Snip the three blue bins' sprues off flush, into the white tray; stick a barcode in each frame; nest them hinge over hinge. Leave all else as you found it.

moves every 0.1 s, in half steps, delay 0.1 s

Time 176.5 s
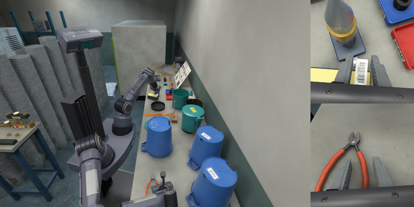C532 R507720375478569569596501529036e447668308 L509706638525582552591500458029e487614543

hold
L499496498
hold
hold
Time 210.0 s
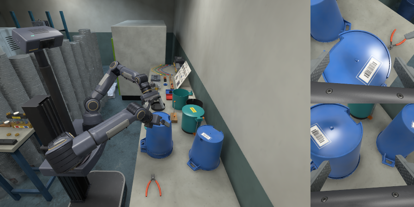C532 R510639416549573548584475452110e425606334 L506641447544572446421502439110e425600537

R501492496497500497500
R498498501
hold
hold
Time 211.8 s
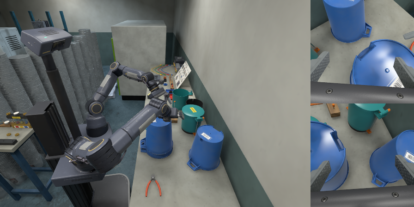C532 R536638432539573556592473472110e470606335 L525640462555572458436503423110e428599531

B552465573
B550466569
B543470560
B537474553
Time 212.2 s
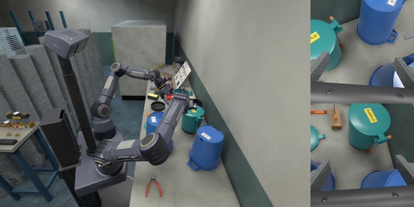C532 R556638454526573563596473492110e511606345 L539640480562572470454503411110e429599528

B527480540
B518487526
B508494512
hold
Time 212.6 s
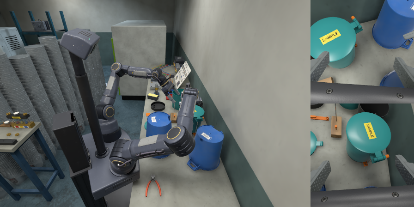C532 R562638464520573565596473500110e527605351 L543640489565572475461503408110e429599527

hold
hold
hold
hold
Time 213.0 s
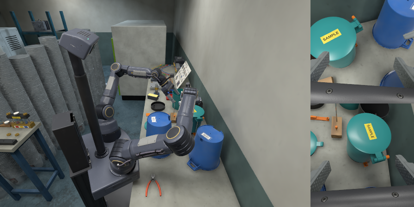C532 R562638464521573565596473500110e527606351 L543640489565572475461503408110e430599527

hold
hold
R505500488501500502495 L507502489500502500495
R515504473499500504500 L519504480501506502500
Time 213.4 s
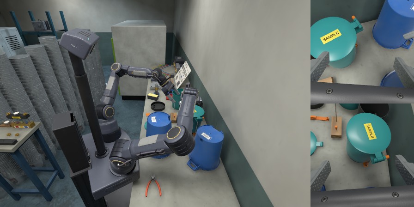C532 R562638463520573565596473500110e527606351 L543640488565572475461503408110e431600527

R531512451498500507500 L532508461503510503500
R542516431498500509500 L542512446502512501500
R550520414499498511500 L546518432501514502500
R551522405498498513500 L546526424501516502500
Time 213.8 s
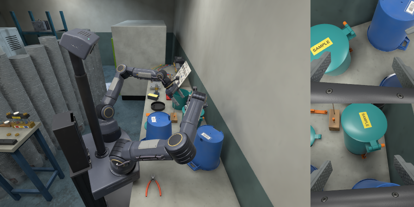C532 R571641450515575564598479501105e527612343 L552643477560574470453503412105e444603524

R551526404498498513500 L545532413501516504500
R544528403497498511500 L546536411504516505500
R541532400497498511500 L547540407504518507500
R540534403497498511500 L548540410502518506500
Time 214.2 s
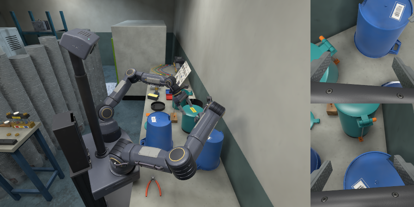C532 R581647431508577563599488503105e527618336 L562650461554576465443503418105e458608519

R537538406497498511500 L546538415502516506500
R531540407495498512500 L541534421502514506500
R523540418495498510500 L530526439501512504500
R516534435496498507500 L518516461501508502500
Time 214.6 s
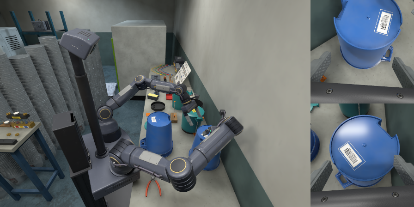C532 R590657408499579561600497505105e527627329 L573659441545580460433500426105e478617504

R507522460 L507506483
R503510480499500502500
hold
R498500501
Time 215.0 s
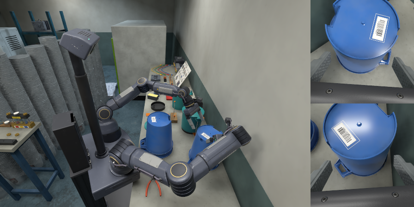C532 R591660402497580561600500505105e526629328 L574660439544580459432500427105e480619501

hold
hold
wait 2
R495496504 L497496503
hold
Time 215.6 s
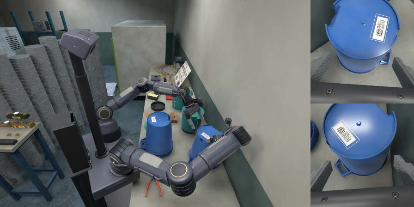C532 R591660403497580560600500505105e527629328 L574660439544580459432500427105e480619502

R495496504
L496498501
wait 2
R498506501 L496508501
R499518502 L498518501
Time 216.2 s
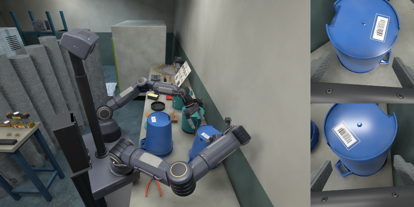C532 R591660403497580560600500505105e527629328 L574660439544580459432500427105e480619502

R498536507 L501536502
R498550509 L502552501
R498554513 L504556499
R494550516498500499500 L505550494500498500500
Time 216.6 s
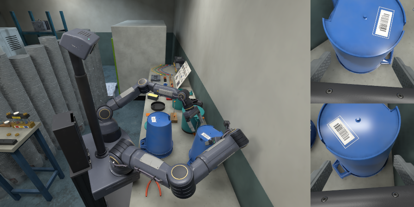C532 R591669404497580560600500505105e528634327 L575669439544580459432500427105e481623503

R491532519498504499500 L506532486500496500500
R490516522500506500500 L509516481500494500500
R489506520500508500500 L507506483500492500500
R490500522500508500500 L504500480498492499500
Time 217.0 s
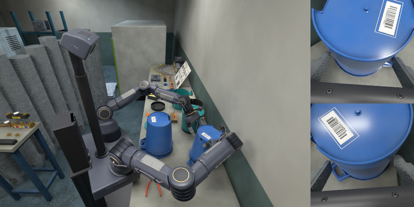C532 R591676408499580560600500502107e527635327 L577676437545580461435500424106e483625500

R488498522 L503500480498496499500
L503498480
R487498520504496501496 L501498481498502499500
hold
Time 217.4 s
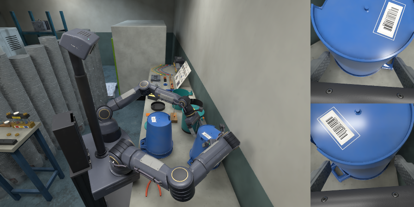C532 R591676408503581558600499497108e527634326 L578676437547581464438500421107e483624499

hold
R487498519502496501500
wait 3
R487490520 L501490481
R487482520 L499482484
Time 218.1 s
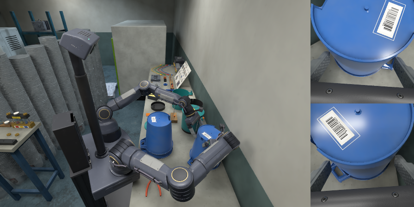C532 R591676408503581559600499497108e527634326 L578676437547581464438501421108e483624499

R482460522 L494460485
R474438526 L486438489
R465416531 L477418494
R458406535 L470408498
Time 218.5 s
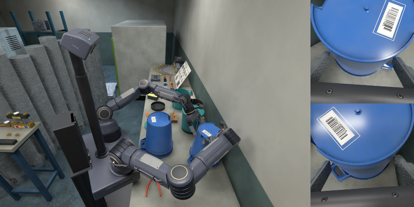C532 R589667409503581558600499497108e525628327 L576667438546581464438501421108e480618500

R453400539 L465402502
R453400539 L463402503
R453400539 L465402502
R454398541 L463400503
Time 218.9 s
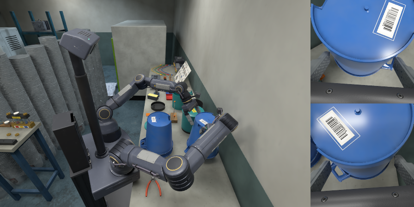C532 R583650413503581558600499497108e523620329 L570650442547581464438501421108e475611502

R452398541 L464400505
R451398540 L463400503
R451398540 L463400503
R451398540 L463402503497504497507
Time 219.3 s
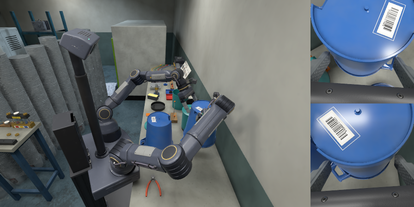C532 R574628418502582558600499497108e519608335 L561627447547581464439501421108e467602503

R451396540 L461400503
R451400540 L461404503
R451408546 L461410510
R450420557506494500500 L460424518496504499500
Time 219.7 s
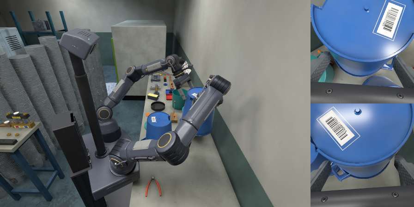C532 R567608423502582558600499497108e517600343 L554607452547581465439501421108e462595501

R449438574 L456442536495502497500
R446456591504492501500 L453460552495500497500
R443470603504490501500 L448474564495498497500
R442480607504488501500 L449482565498498499500e441488539
